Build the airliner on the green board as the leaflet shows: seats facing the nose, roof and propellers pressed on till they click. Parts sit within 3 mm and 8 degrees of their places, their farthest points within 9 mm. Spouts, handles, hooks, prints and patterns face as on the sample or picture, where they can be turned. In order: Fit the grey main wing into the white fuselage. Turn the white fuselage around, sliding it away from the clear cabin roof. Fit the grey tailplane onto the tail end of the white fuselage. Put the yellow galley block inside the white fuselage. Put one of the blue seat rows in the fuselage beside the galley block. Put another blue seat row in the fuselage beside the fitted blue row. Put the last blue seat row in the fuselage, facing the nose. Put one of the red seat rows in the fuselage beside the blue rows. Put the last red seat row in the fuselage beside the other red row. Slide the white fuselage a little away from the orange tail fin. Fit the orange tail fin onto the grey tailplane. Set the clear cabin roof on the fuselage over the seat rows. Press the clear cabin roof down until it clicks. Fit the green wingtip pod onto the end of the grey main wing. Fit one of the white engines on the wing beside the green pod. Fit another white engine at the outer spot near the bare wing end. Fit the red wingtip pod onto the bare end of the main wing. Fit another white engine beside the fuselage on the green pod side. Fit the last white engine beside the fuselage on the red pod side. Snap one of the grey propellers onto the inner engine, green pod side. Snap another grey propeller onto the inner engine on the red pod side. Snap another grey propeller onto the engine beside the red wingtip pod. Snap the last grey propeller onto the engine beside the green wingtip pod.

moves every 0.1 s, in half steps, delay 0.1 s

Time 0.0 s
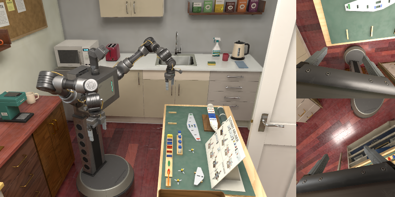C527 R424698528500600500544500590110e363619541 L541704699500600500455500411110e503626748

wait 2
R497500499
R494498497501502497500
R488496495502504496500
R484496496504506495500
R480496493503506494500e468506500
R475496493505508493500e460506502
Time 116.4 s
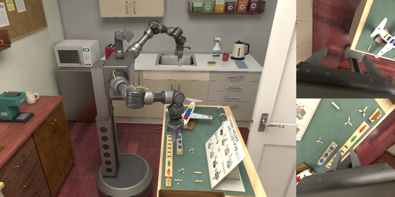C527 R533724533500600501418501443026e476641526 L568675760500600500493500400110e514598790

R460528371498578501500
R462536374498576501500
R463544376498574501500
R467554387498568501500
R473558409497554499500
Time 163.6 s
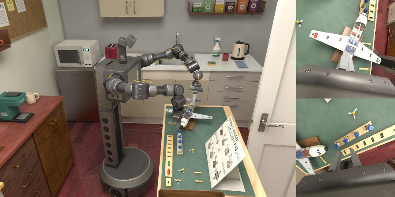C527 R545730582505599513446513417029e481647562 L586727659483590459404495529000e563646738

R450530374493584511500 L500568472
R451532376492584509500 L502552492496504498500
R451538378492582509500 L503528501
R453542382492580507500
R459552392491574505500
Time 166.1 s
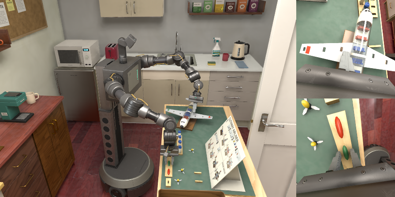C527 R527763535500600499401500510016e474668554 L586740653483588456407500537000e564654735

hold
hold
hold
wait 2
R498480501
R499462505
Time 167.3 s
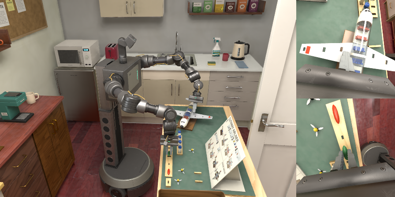C527 R528749550500600499401500513013e470659553 L586740653482588456407500537000e564654735

R505458629503506501500e515456514
R506464630503508501500e526458522
R505468629501506502500e537462527
R506472630501506502500e545466534
R507474632501506502500e553460543
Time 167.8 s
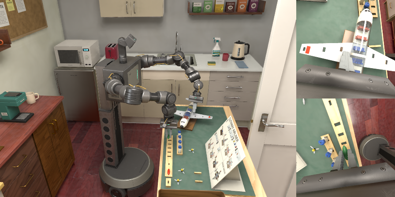C527 R529740582500600499402500519013e477649559 L586740653482588456407500537000e564654735

R507476632500508500500e558458552
R507476632500508500500
R506480630503508501500
R506482630503506501500
R506484630501506502500e568486574
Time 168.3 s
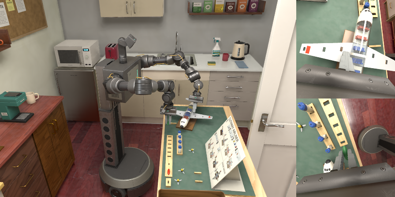C527 R531734614500600499403500525013e493642573 L586740654483588456407500537000e564654735

R506484630500506500500e567482584
R507488632500506500500e565486589
R507490632500506500500e562490596
R507494632502508499500e558496600
R507498632502508499500e554500605
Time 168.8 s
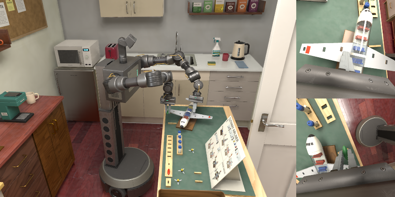C527 R533731650500600499405500531013e509639596 L586740654482588456407500537000e564654735

R505504629500506500500e549506608
R505512624500506500500e542512609
R506524605500506500500
R504534579502504499500
R503542542
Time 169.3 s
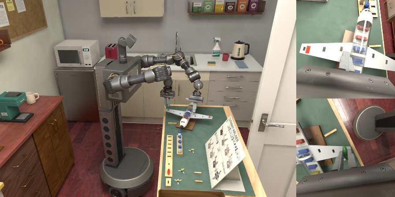C527 R534737676500600499407500536013e519643621 L586740654483588456407500537000e564654735

R502542515
R500528500
hold
hold
hold
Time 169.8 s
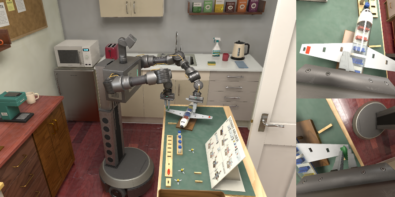C527 R535741677500600500407500536013e521648623 L586740653483588456407500537000e564654735

R500506500 L498512501
R500512500498500501500 L498524501
R500512500 L500528500
L500522500
L498518501
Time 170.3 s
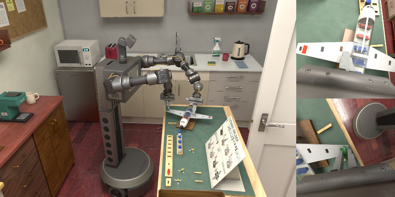C527 R535743677500600499407500535013e521649624 L586745654482588456407500537000e564657734

L497516502502500499500
L495522503504500500500
L495526503
L493528504
hold
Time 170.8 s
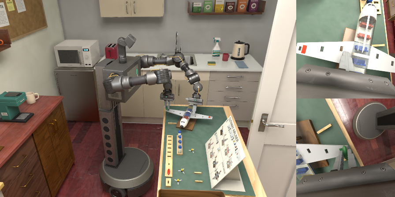C527 R534743677500600499407500535013e521649624 L586745654484589456407501537000e564658734

hold
hold
hold
R503500498
R505500497
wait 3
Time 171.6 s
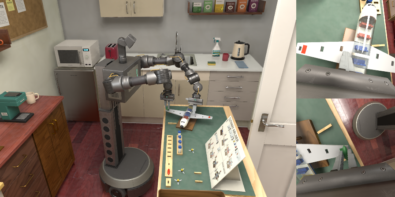C527 R534743677500600499407500535013e521649624 L586745654484588456407501537000e564658734

R504506500503502501500
R504510500
R504514500
R503512501
R503508501
hold
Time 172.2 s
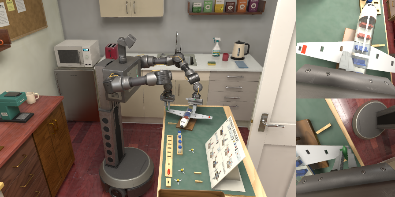C527 R535745677500600500407500536013e521651623 L586745654484588456407501537000e564658734

L493528504505500504500
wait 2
R500504500
R497504499
R499504498
R500504496
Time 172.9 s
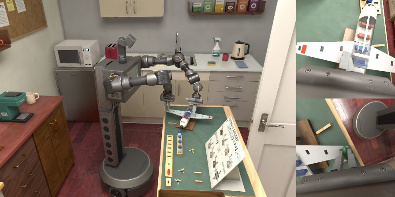C527 R534745677500600500407500536013e521651623 L586745654484588456407501537000e564658734

R503504494
R506504494
R508504498
R509504499
R508504502
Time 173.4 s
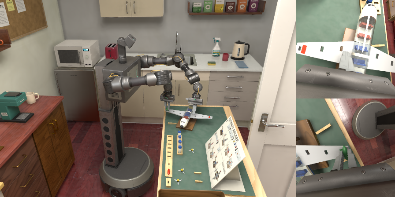C527 R534745677499600500407499536013e521651623 L586745654484589456407501537000e564658734

R506504503
R505504504
R502504503
R502504499
hold
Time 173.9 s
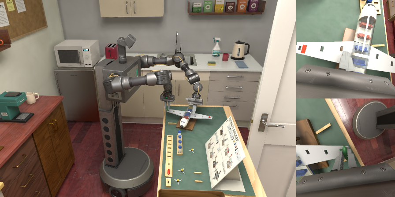C527 R535745677500600499407500536013e522651623 L586745654483589456407501537000e564658734

R502504496
hold
hold
R502510496
R502516496
L496528505
